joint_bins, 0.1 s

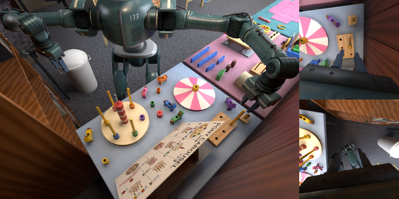R joints 111 72 -88 129 -70 103 84, 321 -278 248, 0 0 -100, -42 -91 0, 49. L joints 111 71 -103 69 94 -98 -68, 461 549 214, 0 0 -100, 91 42 0, 32. Torso joints 323. Base. Camera 813 203 750, -55 -7 -83, -8 100 -3

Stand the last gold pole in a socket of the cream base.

128 128 128 128 128 128 128 114 126 129 128 127 128 130 127 74 128 128 128 128
